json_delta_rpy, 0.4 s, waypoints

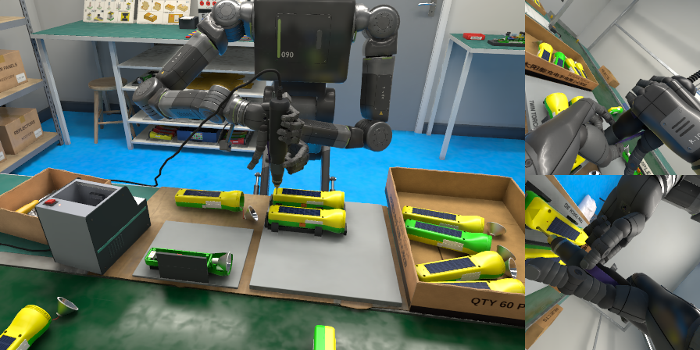R 498 -4 973, 85 53 -7, -53 84 -10, 20, tips 120 -2 28, 20 36 83, 5 31 82, -14 37 82, -28 34 81. L 442 -41 895, 87 -48 -5, -48 -88 1, 18, tips 15 -24 124, 17 -69 125, 7 -43 66, -9 -40 58, -21 -40 53. Camera 1252 3 1322, -86 -9 -50, -10 99 1

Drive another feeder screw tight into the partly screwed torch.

{"right": {"position": {"x": -1.8, "y": 0.8, "z": -6.2}, "rotation": {"roll": 0.2, "pitch": -0.7, "yaw": 0.2}, "grip": 0.20, "thumb": {"thumb_x": -0.1, "thumb_y": -0.3, "thumb_z": 0.4}, "index": {"index_x": -0.1, "index_y": -2.2, "index_z": -6.9}, "middle": {"middle_x": 0.3, "middle_y": -1.5, "middle_z": -5.0}, "ring": {"ring_x": -0.7, "ring_y": 0.6, "ring_z": -5.2}, "little": {"little_x": 0.1, "little_y": -1.9, "little_z": -4.5}}, "left": {"position": {"x": 0.3, "y": 0.5, "z": 2.0}, "rotation": {"roll": 0.1, "pitch": -0.2, "yaw": 0.1}, "grip": 0.03, "thumb": {"thumb_x": 2.0, "thumb_y": -18.9, "thumb_z": -5.0}, "index": {"index_x": 1.0, "index_y": 20.1, "index_z": -6.0}, "middle": {"middle_x": 0.0, "middle_y": -1.0, "middle_z": -1.8}, "ring": {"ring_x": -1.0, "ring_y": -1.0, "ring_z": -1.7}, "little": {"little_x": 0.0, "little_y": -0.9, "little_z": -1.6}}}
